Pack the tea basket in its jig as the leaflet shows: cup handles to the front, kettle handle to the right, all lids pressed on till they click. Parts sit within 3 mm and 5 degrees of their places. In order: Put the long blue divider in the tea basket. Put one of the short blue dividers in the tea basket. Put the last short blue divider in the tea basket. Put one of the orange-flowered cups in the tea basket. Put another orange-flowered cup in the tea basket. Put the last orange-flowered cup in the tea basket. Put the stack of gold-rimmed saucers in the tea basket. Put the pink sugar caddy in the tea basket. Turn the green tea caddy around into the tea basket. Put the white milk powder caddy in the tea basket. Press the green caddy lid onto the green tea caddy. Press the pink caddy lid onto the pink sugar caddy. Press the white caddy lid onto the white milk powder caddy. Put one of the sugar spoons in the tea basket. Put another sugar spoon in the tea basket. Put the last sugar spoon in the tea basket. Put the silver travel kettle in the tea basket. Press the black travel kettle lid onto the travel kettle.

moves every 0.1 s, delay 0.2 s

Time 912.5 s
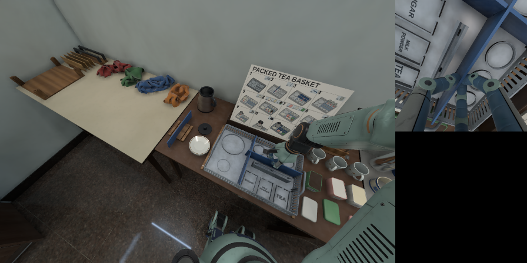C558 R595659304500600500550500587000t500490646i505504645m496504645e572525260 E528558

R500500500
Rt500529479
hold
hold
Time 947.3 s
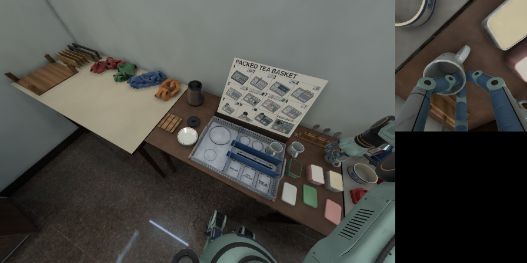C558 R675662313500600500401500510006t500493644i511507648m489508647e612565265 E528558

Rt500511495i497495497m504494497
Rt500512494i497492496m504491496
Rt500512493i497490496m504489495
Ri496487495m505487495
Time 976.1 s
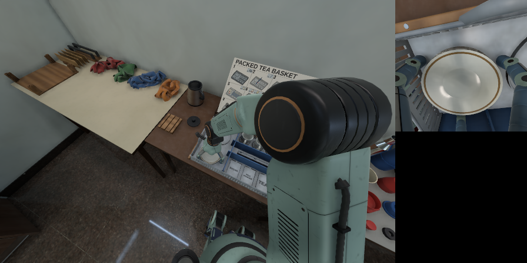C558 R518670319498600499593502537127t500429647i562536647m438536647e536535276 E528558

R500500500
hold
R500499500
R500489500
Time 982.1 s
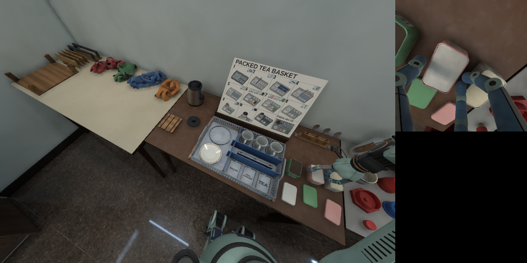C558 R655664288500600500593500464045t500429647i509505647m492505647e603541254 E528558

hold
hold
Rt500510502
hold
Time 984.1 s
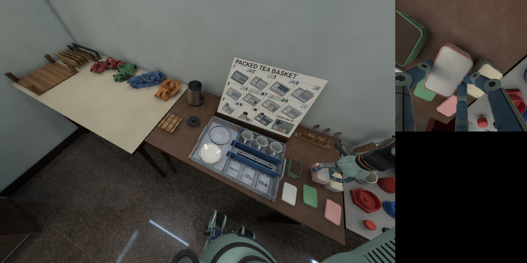C558 R651651288500600500593500464037t500442649i508507647m492507647e596532251 E528558

R455472503500501500500
R451480503500502501500
R449486504499502501500
R447490504499502501500
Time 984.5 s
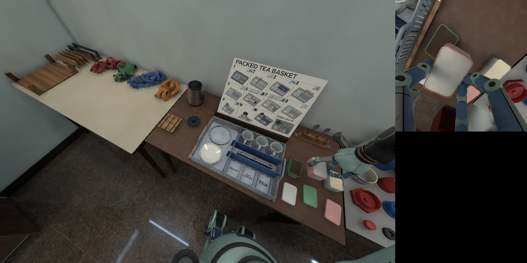C558 R633639289501600501592500462037t500442649i508507647m491507647e582520246 E528558

R447494504500502501500
R447496504500502501500
R446498504500502501500
R446500504500502501500
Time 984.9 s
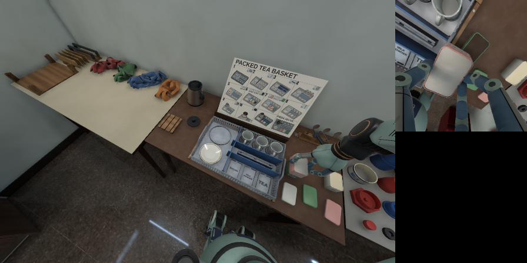C558 R610636291501600500591499459037t500442649i508507647m491507647e569514242 E528558

R446502504
R446504504500502501500
R447506505
R447508505500502502500
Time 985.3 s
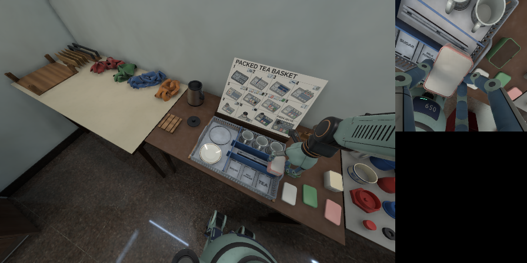C558 R586636293501600500590499457037t500442649i508507647m491507647e561511238 E528558

R448512505
R450517504500502501500
R458525503
R466531503501501501500
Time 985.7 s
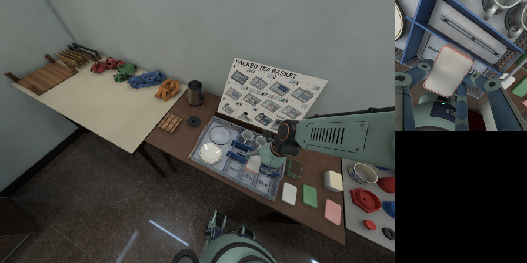C558 R564642295501600500589499454037t500442649i508507647m491507647e556511241 E528558

R481528502
R492522501
R498512500
hold
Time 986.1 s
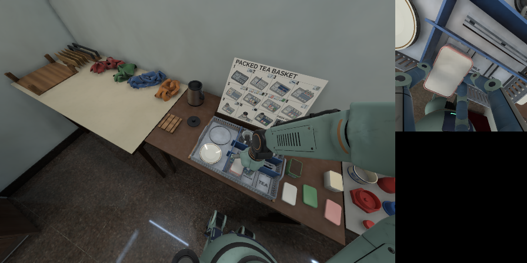C558 R554653296500600500588500453037t500442649i508507647m491507647e554516251 E528558

hold
hold
R500506501501500500500
R500512501501500499500
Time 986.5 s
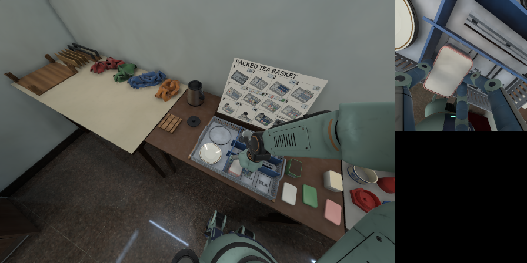C558 R554654296500600500588500453037t500442649i508507647m491507647e554516252 E528558

R500516501501500498500
R500517501
R500515500
R500511500
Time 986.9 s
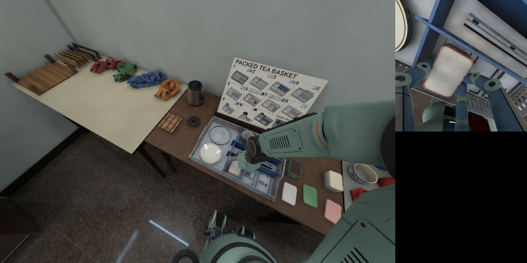C558 R554661296502600501588499453037t500442649i508507647m491507647e554519258 E528558

hold
R500501500
hold
hold
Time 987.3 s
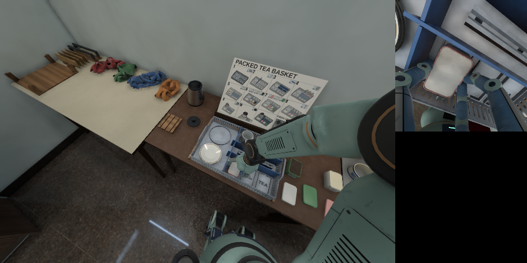C558 R554664296502600502588499453037t500442649i508507647m492507647e554521260 E528558

Rt500501500i503501500m497501500
Rt500501500
Rt500501500i503501500m497501500
Rt500501500i503501500m497501500
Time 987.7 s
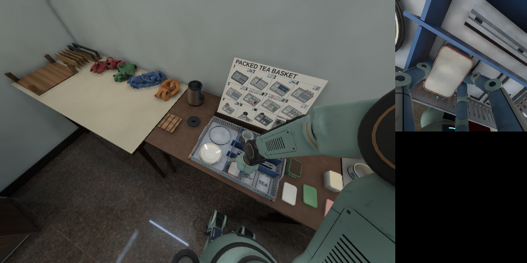C558 R554664296502600502588499453040t500441649i509508647m490508646e554521260 E528558

Ri503500500m497501500
Ri503500500m497500500
Ri503501500m497501500
hold
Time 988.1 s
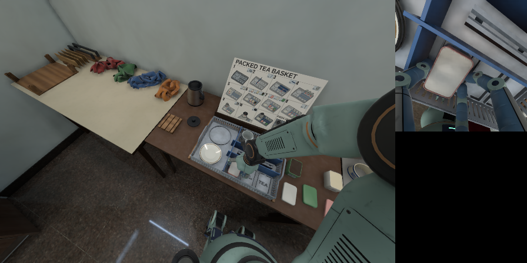C558 R554664296502600502588499453044t500440649i512509647m487509646e554521260 E528558

Ri502502500m498502500
Ri503502500m497502500
Ri503502500m497502500
Ri503502500m497502500
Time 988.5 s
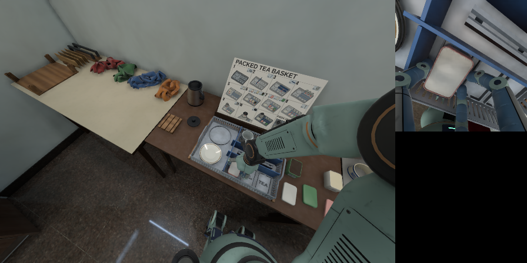C558 R554664296502600502588499453048t500441649i515511647m485511646e554521260 E528558

R500499500i504502500m497502500
R500490500
R502478500
R511468499
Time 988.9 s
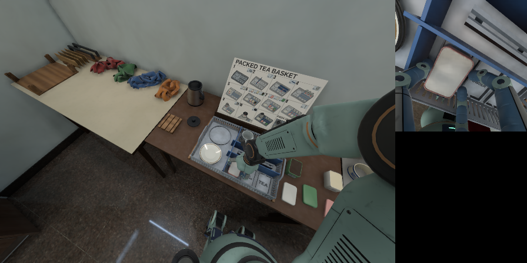C558 R554662296502600502588499453054t500441649i519513647m481513646e554520259 E528558

R523463499m499500500
R538471499i501499500m498500500
R548483499499501500500m498499500
R554491500499502500500
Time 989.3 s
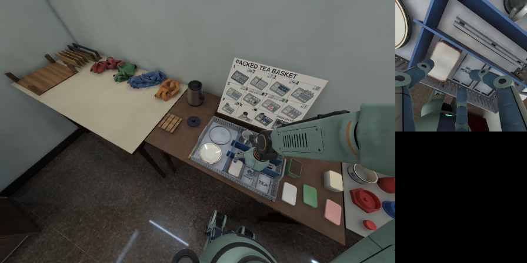C558 R564648296502600502588500453055t500441649i520513647m480513646e557513247 E528558

R555496500499502500500
R555500499
R555501499499501500500
R556501499
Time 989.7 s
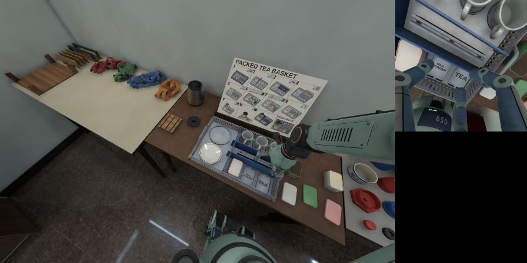C558 R587646295500600501587500451055t500441649i521512647m479512646e564514246 E528558

R556501499500502499500
R555502499500502499500i501500499
R554503499499501499500
R551508499499501500500i501500500
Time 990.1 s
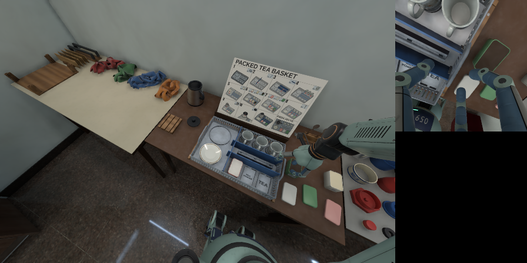C558 R611646295500600501586501449055t500441649i521512647m479512646e574519249 E528558

R546513500
R532516500500501499500
R515516500
R505510500
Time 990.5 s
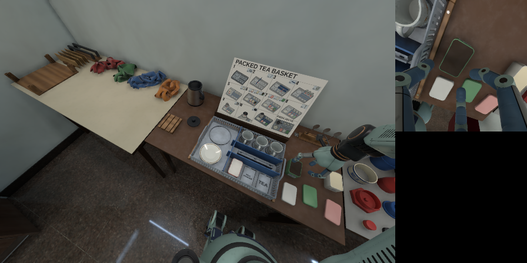C558 R630651294499600500585501448056t500441649i522512647m479512646e585526253 E528558

R501503500
hold
hold
hold
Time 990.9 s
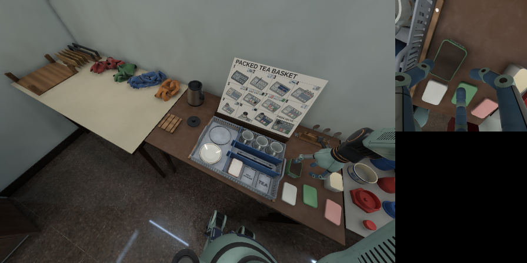C558 R631653294500600500585500448056t500441649i522512647m479512646e587528254 E528558

hold
Rt500491499i497499501m503499501
hold
Rt500491499
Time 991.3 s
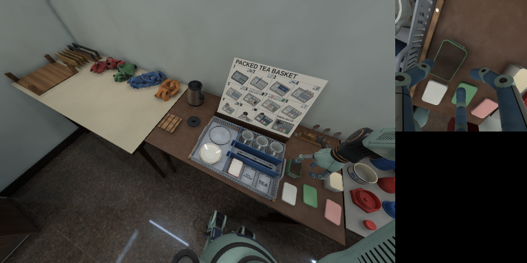C558 R631653294500600500585500448057t500440648i521512647m479512647e587528254 E528558

Rt500494499i498498501m502498501
Ri498498500m502498500
Rt500498499i498498500m502498500
Ri497499500m503499500
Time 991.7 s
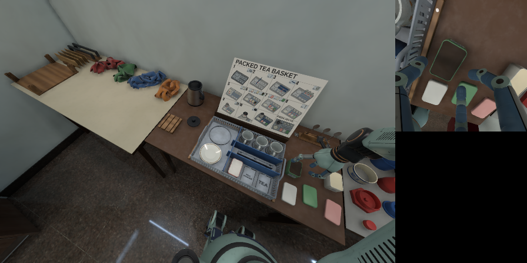C558 R631653294500600500585500448059t500430647i518511648m482510648e587528254 E528558

Ri497499500m503499500
Ri497499500m503499500
Ri497498500m503498500
Ri497498499m503498500
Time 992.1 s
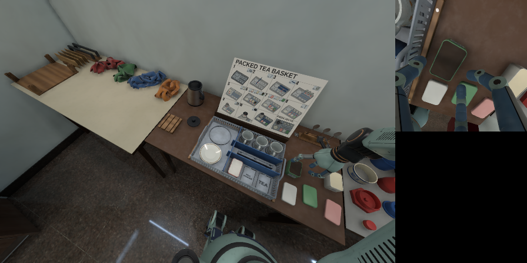C558 R631653294500600500585500448055t500429647i515509648m485509648e587528254 E528558

Ri496498499m503498500
R500502500i496497499m504498499
R500507500m504498499
R500513500i497498499m503498499
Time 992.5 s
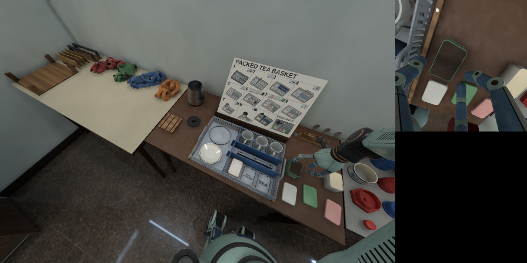C558 R631654294500600500585500448049t500429647i512507647m488507648e587528254 E528558

R500519500
R500521500
R500518500
R500513500
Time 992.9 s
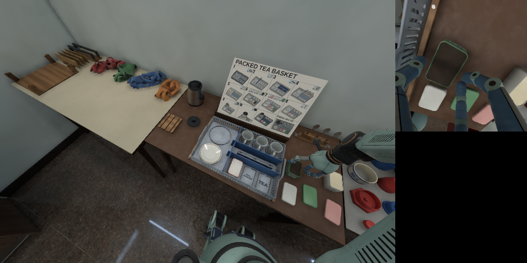C558 R631661294500600500585500448045t500429647i509505647m491505647e590532257 E528558

R500507500
hold
hold
hold
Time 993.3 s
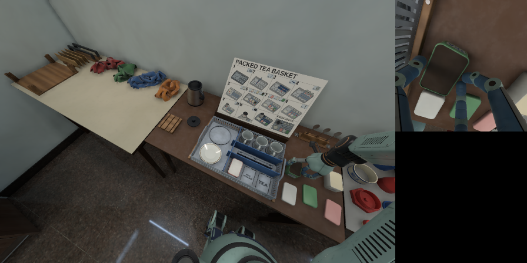C558 R631665294500600500585500448045t500429647i509505647m491505647e591534258 E528558

Rt500510502
hold
Rt500510501
Rt500510501
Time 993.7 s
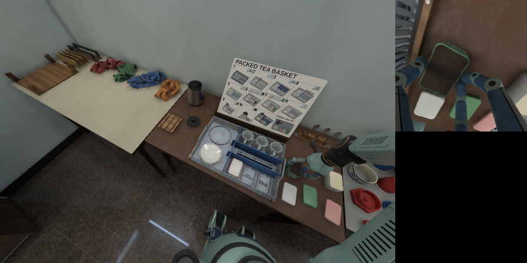C558 R631665294500600500585500448040t500436648i509505647m491505647e591534258 E528558

Rt500511501
Rt500511500i500498500m500498499
Rt500511500i500496500m500496499
Rt500511500i499494499m501494498
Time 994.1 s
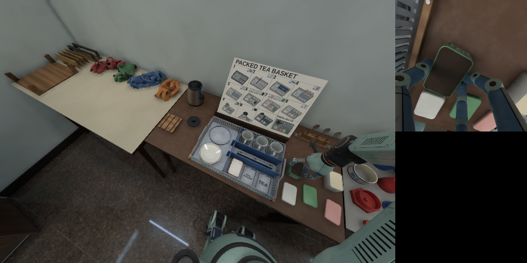C558 R631665294500600500585500448038t500441649i509507647m491507647e591533258 E528558

Rt500511500m502493498
Ri498493498m503493498
hold
hold
